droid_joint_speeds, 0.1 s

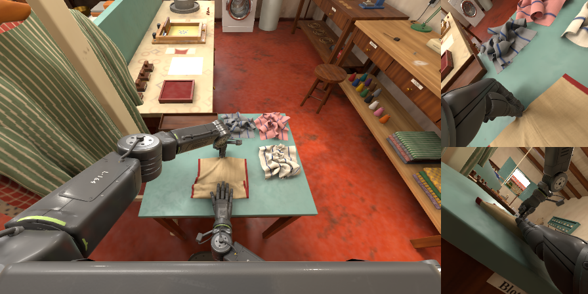R joints -10 8 -55 85 -76 -54 97, 351 4 769, 48 1 -88, 88 -6 47, 25, tips 47 87 62, 22 120 81, 3 129 85, -15 122 81, -34 104 70. L joints 63 1 -99 46 60 -54 55, 561 -8 822, -34 2 -94, -94 5 34, 0, tips 12 -35 106, 21 -39 104, 4 -41 106, -9 -36 47, -18 -35 43. Torso joints 838. Base. Head 0 54. Camera 125 0 1498, 58 0 -81, 0 -100 0

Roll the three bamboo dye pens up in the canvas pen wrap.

[0.00, 0.00, 0.00, 0.00, 0.00, 0.00, 0.00, 0.71, 0.000, 0.000, 0.000, 0.000, 0.000, 0.000, 0.010, -0.005, 0.002, 0.000, 0.000, 0.000, 0.000, 0.000, 0.000, 0.00, 0.01, -0.03, 0.04, -0.11, 0.06, 0.11, 1.00, 0.000, 0.000, 0.000, 0.000, 0.000, 0.000, 0.000, 0.000, 0.000, 0.000, 0.000, 0.000, 0.000, 0.000, 0.000, 0.000, 0.000, 0.000, 0.00, 0.00, 0.00]
